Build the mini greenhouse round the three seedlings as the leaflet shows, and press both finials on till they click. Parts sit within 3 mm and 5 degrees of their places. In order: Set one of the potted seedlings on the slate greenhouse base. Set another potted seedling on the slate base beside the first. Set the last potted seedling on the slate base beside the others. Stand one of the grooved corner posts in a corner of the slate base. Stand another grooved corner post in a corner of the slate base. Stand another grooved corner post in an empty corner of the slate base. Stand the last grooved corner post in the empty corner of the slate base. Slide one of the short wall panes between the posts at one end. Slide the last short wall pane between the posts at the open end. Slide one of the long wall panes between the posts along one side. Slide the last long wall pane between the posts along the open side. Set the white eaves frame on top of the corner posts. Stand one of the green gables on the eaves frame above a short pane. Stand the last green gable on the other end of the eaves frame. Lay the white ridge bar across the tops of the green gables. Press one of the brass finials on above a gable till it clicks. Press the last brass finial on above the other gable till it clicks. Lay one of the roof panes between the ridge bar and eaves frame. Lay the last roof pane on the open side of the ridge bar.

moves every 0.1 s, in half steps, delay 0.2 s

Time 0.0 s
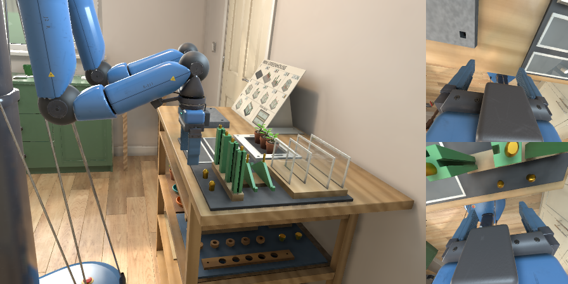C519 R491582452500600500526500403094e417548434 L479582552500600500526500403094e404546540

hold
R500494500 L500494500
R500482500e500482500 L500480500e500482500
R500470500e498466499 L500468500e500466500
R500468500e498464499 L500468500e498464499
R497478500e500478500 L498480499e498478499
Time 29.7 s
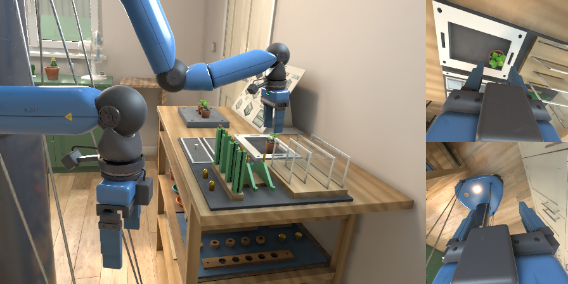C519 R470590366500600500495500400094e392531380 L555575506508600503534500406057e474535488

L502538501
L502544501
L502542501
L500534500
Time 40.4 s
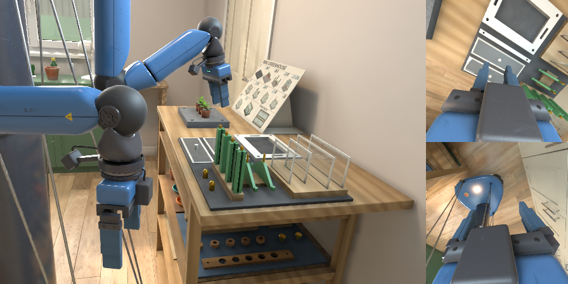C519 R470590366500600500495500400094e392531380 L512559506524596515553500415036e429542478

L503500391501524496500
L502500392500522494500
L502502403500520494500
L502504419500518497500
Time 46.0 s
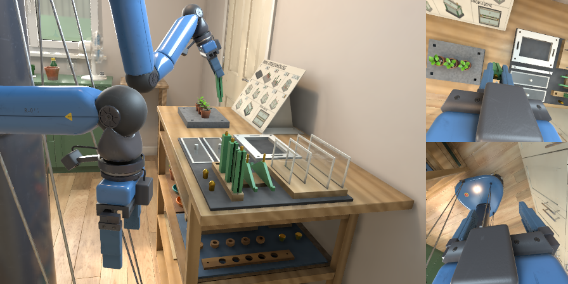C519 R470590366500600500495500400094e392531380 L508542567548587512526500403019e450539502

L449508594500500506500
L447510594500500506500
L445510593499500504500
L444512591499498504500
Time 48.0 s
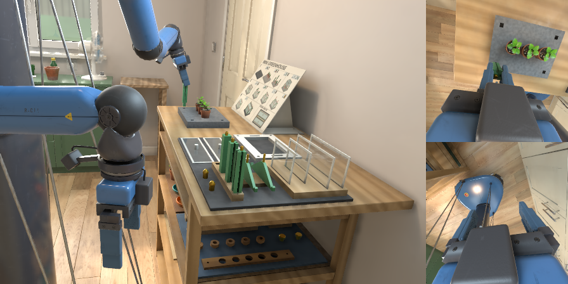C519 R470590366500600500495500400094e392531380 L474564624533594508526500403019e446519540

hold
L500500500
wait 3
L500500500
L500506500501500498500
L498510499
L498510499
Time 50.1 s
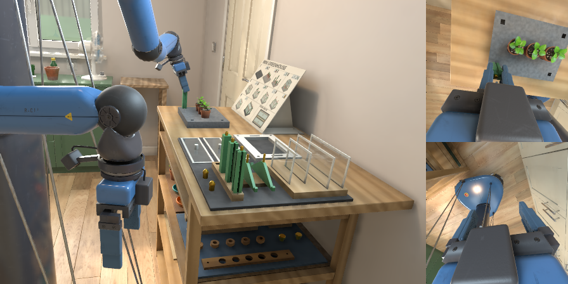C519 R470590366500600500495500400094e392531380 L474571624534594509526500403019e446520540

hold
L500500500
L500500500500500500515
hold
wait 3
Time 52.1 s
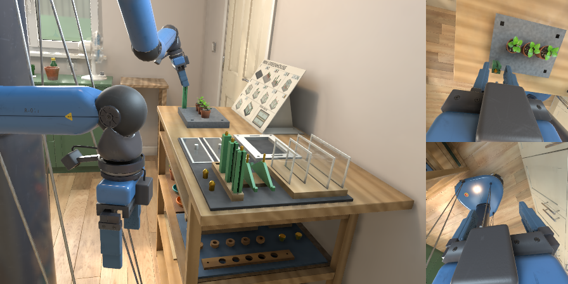C519 R470590366500600500495500400094e392531380 L473562623534594509526500403034e445520540

L529472461500500497500
L540488442
L551494427500502497500
L557498417501502496500
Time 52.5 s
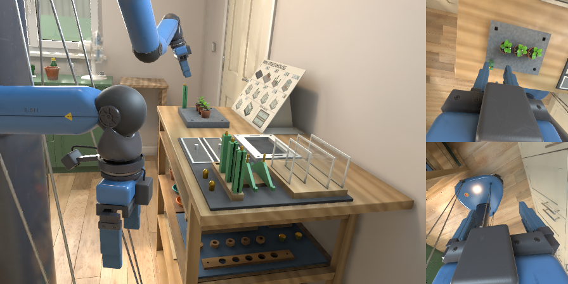C519 R470590366500600500495500400094e392531380 L477553617535593510526500403034e447524534

L557498414501500496500
L557498411500500497500
L555498413500500497500
L554498412500500494500
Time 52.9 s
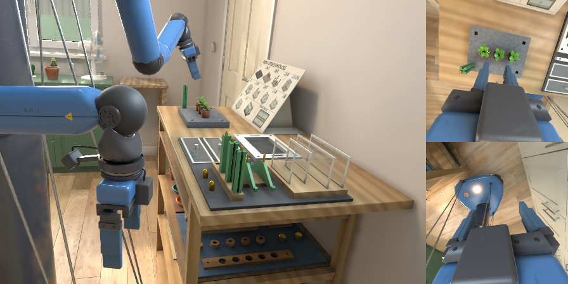C519 R470590366500600500495500400094e392531380 L489552598537592510526501403034e450532520

L554498412
L552498410500502497500
L552500410501502496500
L551500409
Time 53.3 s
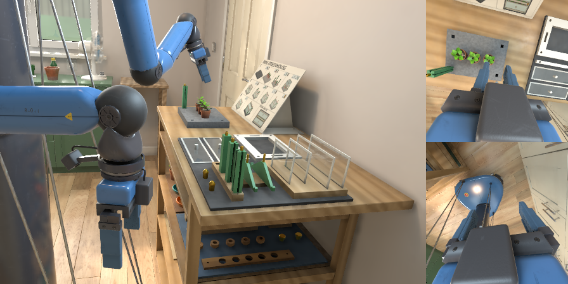C519 R470590366500600500495500400094e392531380 L501552578539591511526500403034e451538506

L547498408498500496500
L545498406498500496500
L545500406501500496500
L541500405
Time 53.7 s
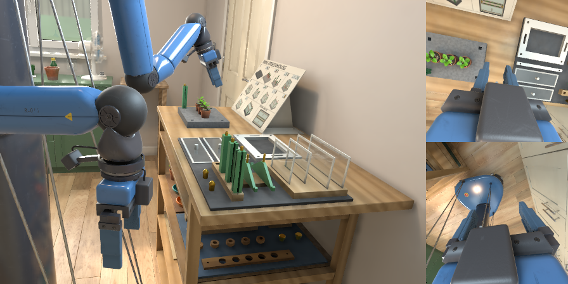C519 R470590366500600500495500400094e392531380 L511551558542590511526500403034e448541493

L536500404500500497500
L535502403498502496500
L531502402
L525502399500500497500
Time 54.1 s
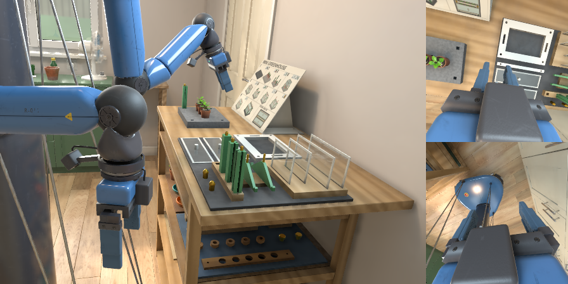C519 R470590366500600500495500400094e392531380 L519552536543589512526500403034e443542483

L520504398
L516504397500500497500
L513504397500502497500
L510506397500502497500
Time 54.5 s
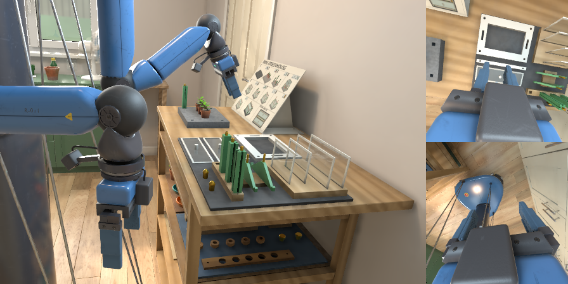C519 R470590366500600500495500400094e392531380 L524552514545589512526500403034e434542478

L508506397
L503506396
L503506396498500499500
L502508395
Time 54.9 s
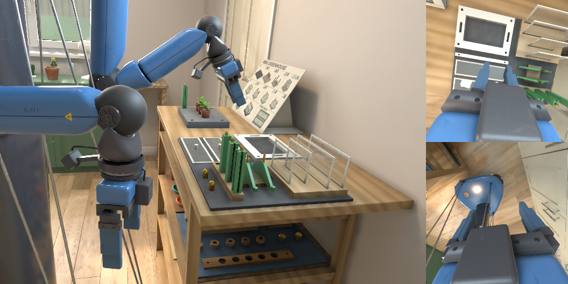C519 R470590366500600500495500400094e392531380 L525553491546588513526501403034e429541480

L500508397
L500508397498502499500
L499508395
L496510395500500500500
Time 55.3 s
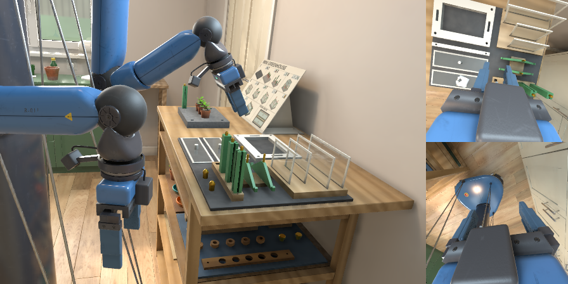C519 R470590366500600500495500400094e392531380 L525555468547587513526500403034e431542483

L495510397500500500500
L495508397
L495508400498500499500
L493508411
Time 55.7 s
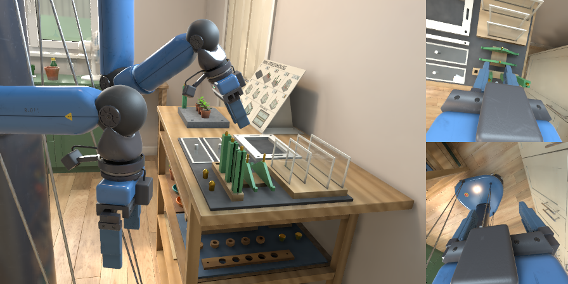C519 R470590366500600500495500400094e392531380 L523557445548587513526500403034e440542480

L492508427
L497510449
L498510472500502500500
L499506489
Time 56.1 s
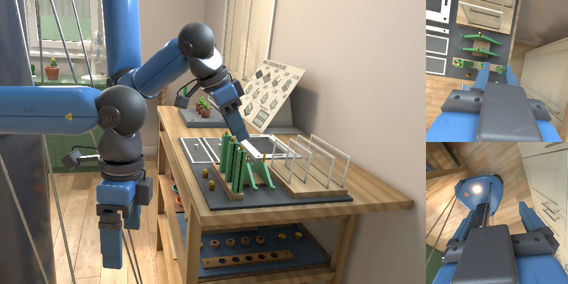C519 R470590366500600500495500400094e392531380 L521559427549586513526500403034e445542473

L500502497
hold
hold
hold
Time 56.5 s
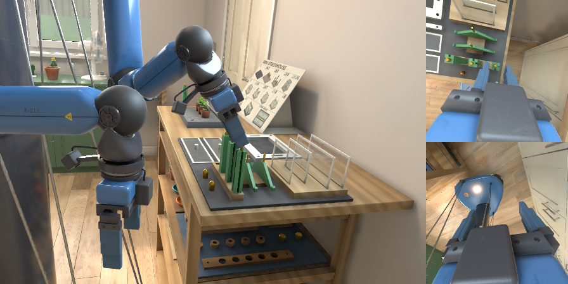C519 R470590366500600500495500400094e392531380 L521560425549586513525500403034e445542473

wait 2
L503510503
L506522505499500502500
L509534508
L512540505
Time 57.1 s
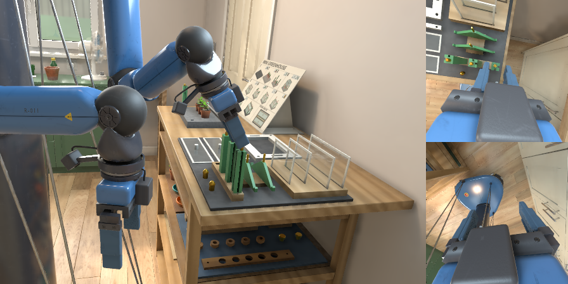C519 R470590366500600500495500400094e392531380 L522562425549587513525500403034e445542474

L509536502
L506526502
L503512500
L500504500
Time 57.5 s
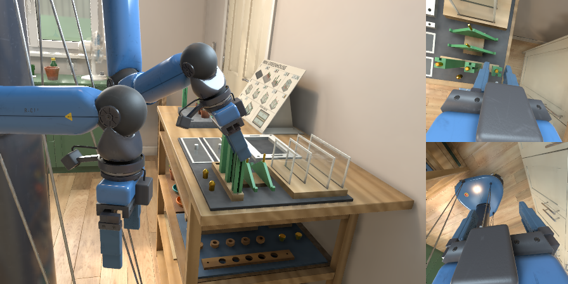C519 R470590366500600500495500400094e392531380 L524569426548587512525500403034e444542475

L500500500
L500500500500500500466
hold
hold
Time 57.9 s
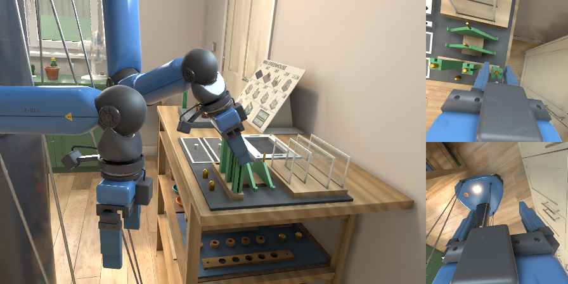C519 R470590366500600500495500400094e392531380 L524571426548587512525500403034e444542475

L500498500
hold
hold
hold
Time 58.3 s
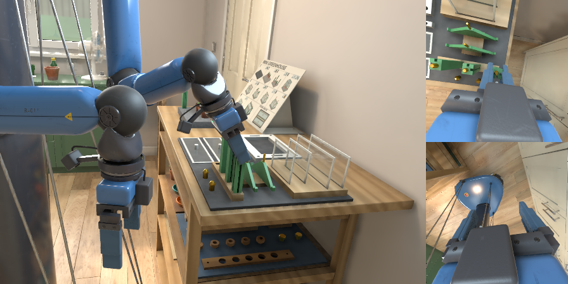C519 R470590366500600500495500400094e392531380 L524571426548587512525500403019e444542475

hold
L500486500
L500472500
L500458500
L502444501
L503432505
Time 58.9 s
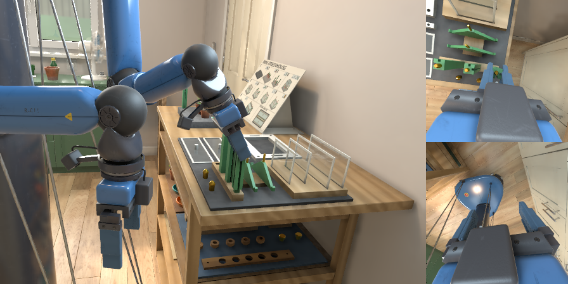C519 R470590366500600500495500400094e392531380 L524567426548587512525500403019e445542474

L505428515
L515442532
L525464554
L533476574
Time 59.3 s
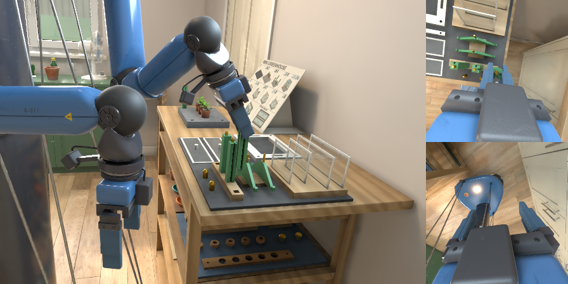C519 R470590366500600500495500400094e392531380 L525552429548587512525499403019e449541471

L538482590
L540486597
L540486597
L539484598
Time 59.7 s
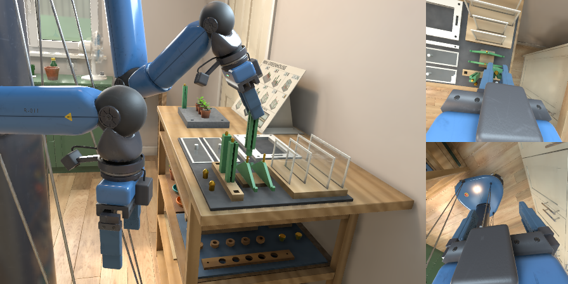C519 R470590366500600500495500400094e392531380 L533547445548587512525499403019e450541474

L539484598
L538486600
L535486600
L533488601
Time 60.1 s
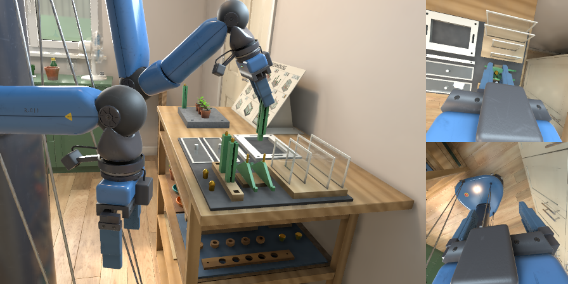C519 R470590366500600500495500400094e392531380 L542544467548587512525499403019e454541477

L532488603
L529488603
L525490602
L521492604
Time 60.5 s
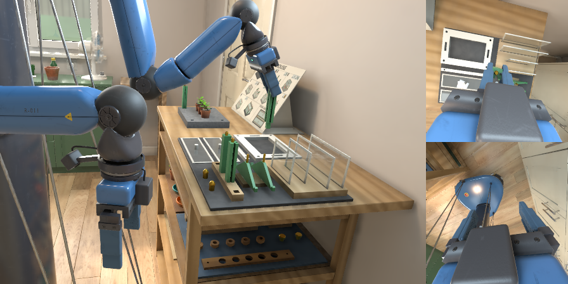C519 R470590366500600500495500400094e392531380 L550541489548587512525499403019e461539482

L518492604
L514494605
L510496607
L503498606
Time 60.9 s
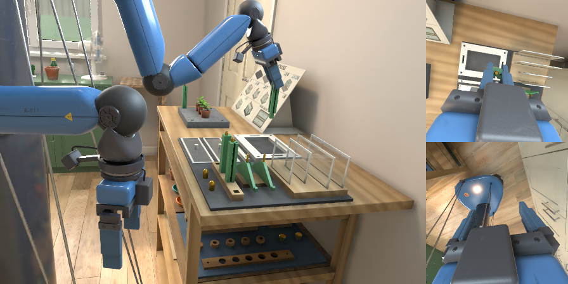C519 R470590366500600500495500400094e392531380 L555540512548587512525499403019e467537489

L495500605
L485502604503498500500
L477504605
L471506602501500498500
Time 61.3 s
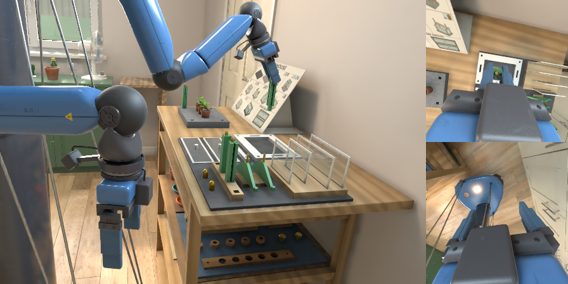C519 R470590366500600500495500400094e392531380 L556540536548587512525499403019e471534499

L465506600
L461506599
L458506596
L454506595
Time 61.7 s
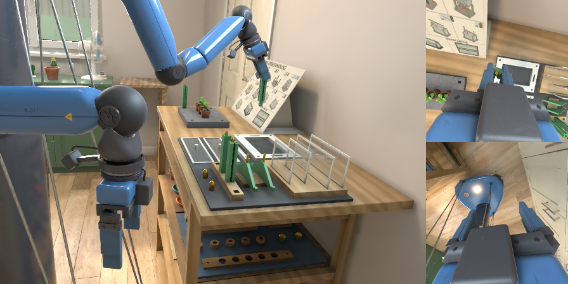C519 R470590366500600500495500400094e392531380 L550541559549587512525500403019e470532508

L451506592
L448506593
L446506591
L445508590
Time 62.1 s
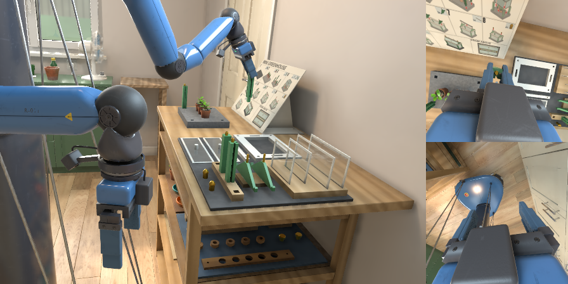C519 R470590366500600500495500400094e392531380 L540543580549587512525500403019e468529519

L444508591
L441506589
L439506588
L440508586
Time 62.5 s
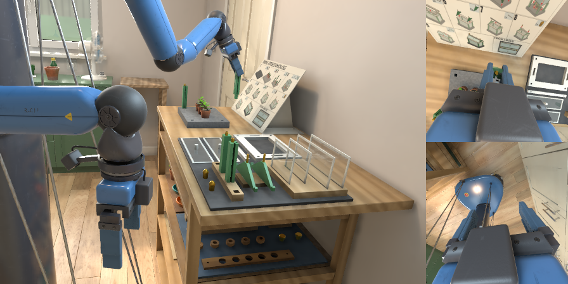C519 R470590366500600500495500400094e392531380 L528545601549587512525500403019e464523530

L439506585
L440506580
L444508573
L454520558
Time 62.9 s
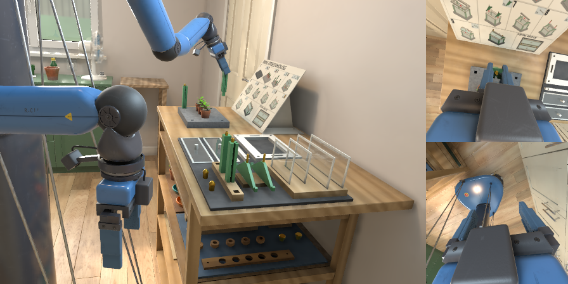C519 R470590366500600500495500400094e392531380 L515546620549586512525500403019e460515542

L469534542
L483552522
L493562508
L499554502
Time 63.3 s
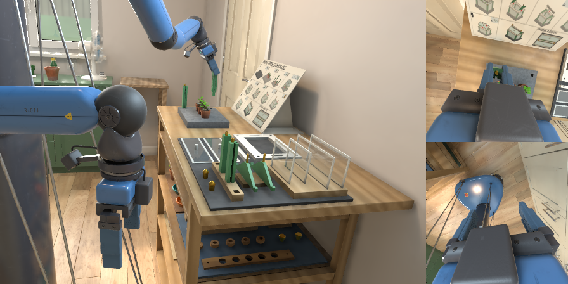C519 R470590366500600500495500400094e392531380 L507552632549586512525500403019e457509548

L500536500
L500518500
L501506498
L501502498
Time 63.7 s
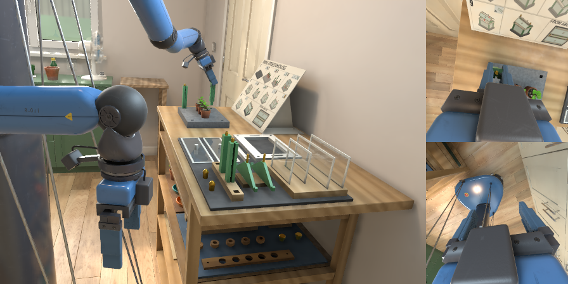C519 R470590366500600500495500400094e392531380 L506563633549586513525500403019e457509548

hold
hold
hold
hold
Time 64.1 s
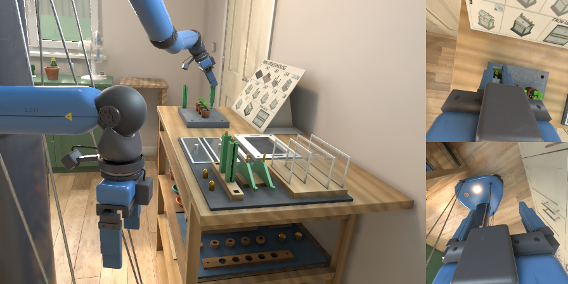C519 R470590366500600500495500400094e392531380 L506564632549586513525500403019e457509548

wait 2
L497502500
L496504499
L497506500500498500500
L497508500
L498510499
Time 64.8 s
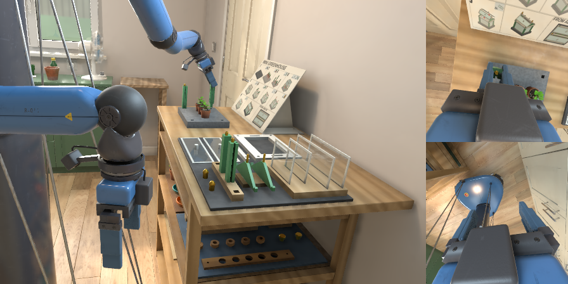C519 R470590366500600500495500400094e392531380 L506565632549586513526500403019e457509548

L500510500
L500508500
L500508500
L498510499
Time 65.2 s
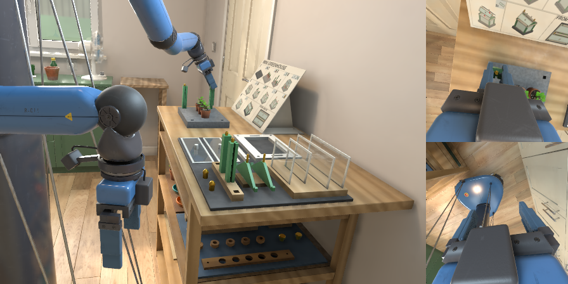C519 R470590366500600500495500400094e392531380 L506567632549586513526500403019e457509548

L500508500
L500510500
L500510500
L498508499
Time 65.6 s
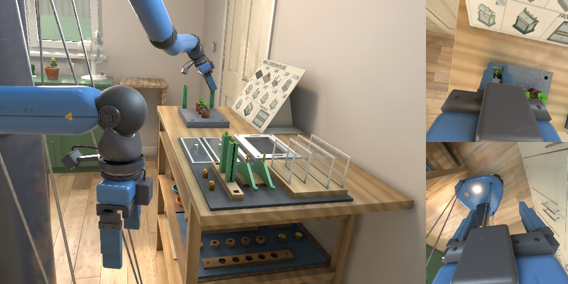C519 R470590366500600500495500400094e392531380 L506569632549586513526500403019e457509548

L498506499
L498506499
hold
hold
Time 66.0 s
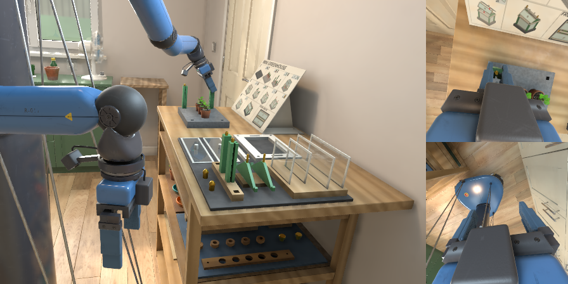C519 R470590366500600500495500400094e392531380 L506571632549586513526500403019e457509548

L500500500500500500515
hold
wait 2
L500500500
hold
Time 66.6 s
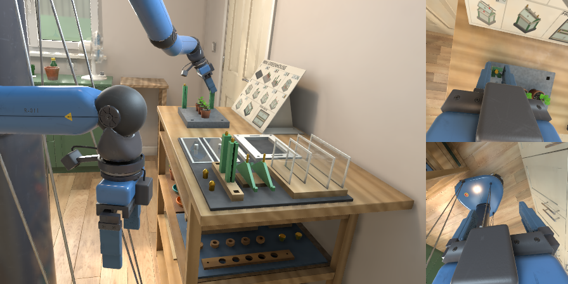C519 R470590366500600500495500400094e392531380 L506571632549586513526500403034e457509548

hold
hold
hold
hold
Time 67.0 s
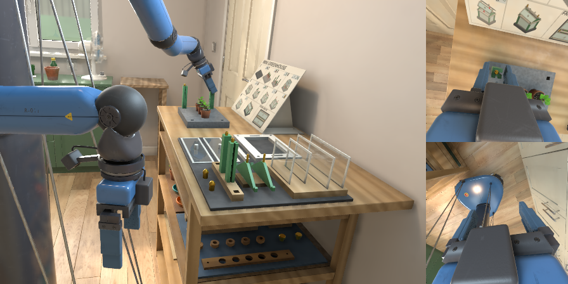C519 R470590366500600500495500400094e392531380 L506571632549586513526500403034e457509548

hold
L496488499
L493474499
L490460496
L490450494
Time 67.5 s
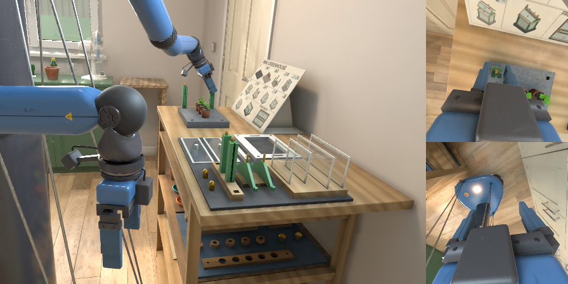C519 R470590366500600500495500400094e392531380 L505569632549586513526500403034e456510548

L494444492
L501442487
L508456473
L513476452499500502500
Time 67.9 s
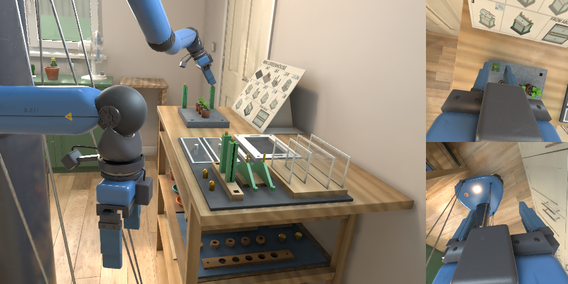C519 R470590366500600500495500400094e392531380 L504558631549586513526500403034e456512545

L520490429
L524496412
L528498402499502502500
L526498398
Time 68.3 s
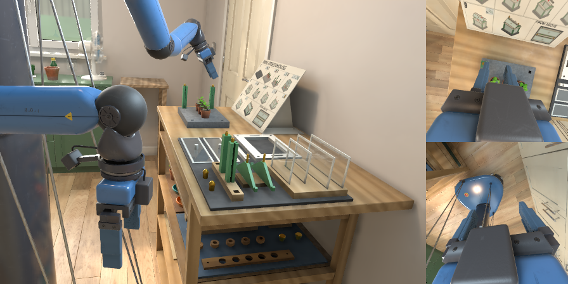C519 R470590366500600500495500400094e392531380 L507553619548587513527500404034e456522534

L526500398
L526500395499500502500
L526500395
L525500396
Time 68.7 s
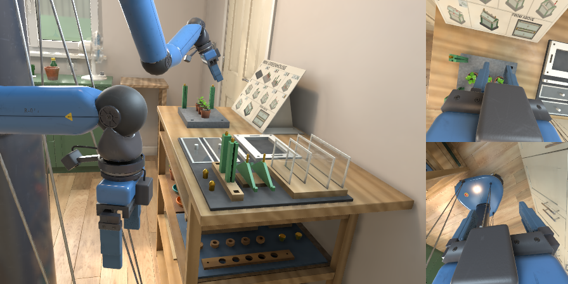C519 R470590366500600500495500400094e392531380 L512552596547587513526500403034e456532518

L523500395499502502500
L522500397
L520502395
L519502394497500500500
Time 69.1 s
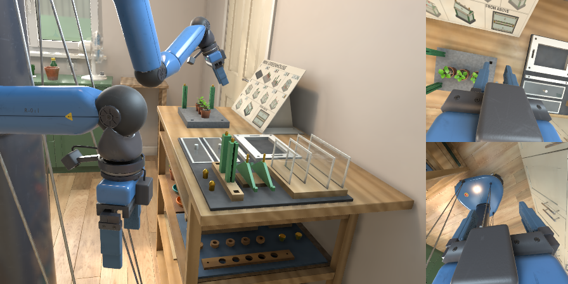C519 R470590366500600500495500400094e392531380 L516552573546588513526501403034e453538503

L516500394
L515500396499500502500
L512502396
L509504396499502502500
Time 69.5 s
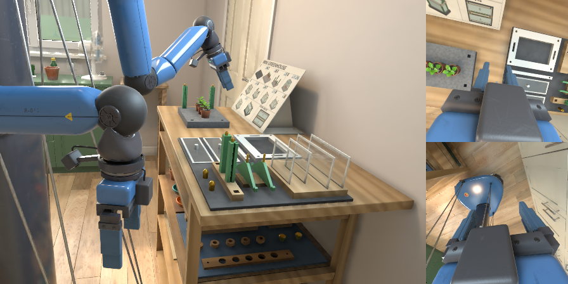C519 R470590366500600500495500400094e392531380 L519552550545588512526500403034e447541489

L505506395
L503506394
L502506395499500502500
L500506394
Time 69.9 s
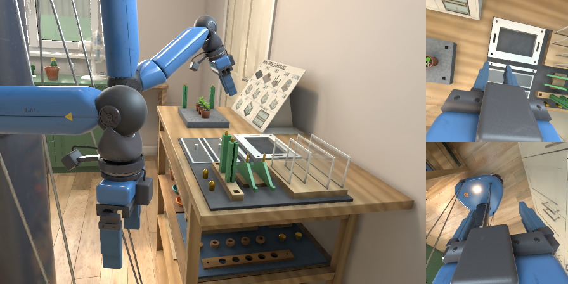C519 R470590366500600500495500400094e392531380 L521553526544589512526500403034e437542479

L499506392499502502500
L497508394
L496508395499500502500
L496508395
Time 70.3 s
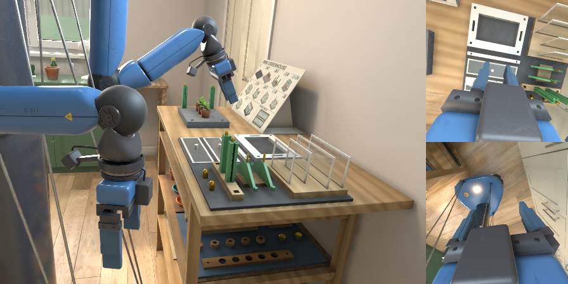C519 R470590366500600500495500400094e392531380 L520554503543589512526501403034e426541477

L496510393496502502500
L496510393
L495510394499500502500
L492510397499500502500
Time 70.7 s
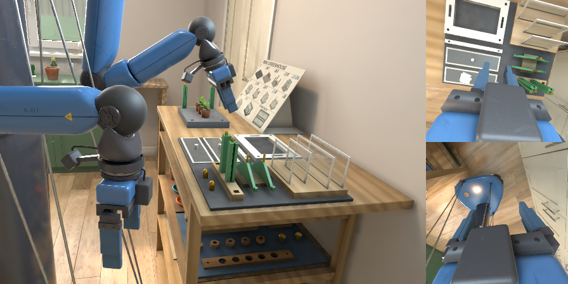C519 R470590366500600500495500400094e392531380 L518556479542590511525500403034e423541483

L494508407
L495508421
L497512446497500503500
L497514470
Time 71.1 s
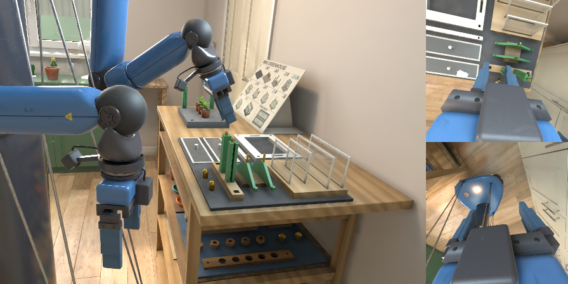C519 R470590366500600500495500400094e392531380 L516558458542590512526500403034e430541486

L499510489
L500502497500502500500
L500500500
hold
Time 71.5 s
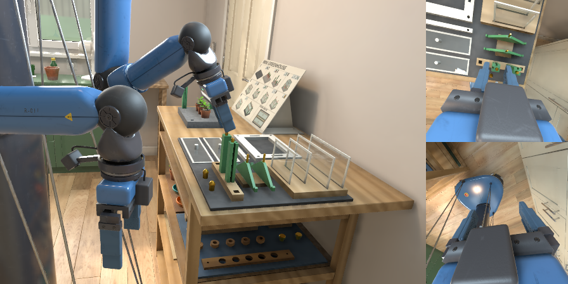C519 R470590366500600500495500400094e392531380 L515560452541591511526500403034e431542486

hold
hold
hold
L503510503
L506524502499498502500
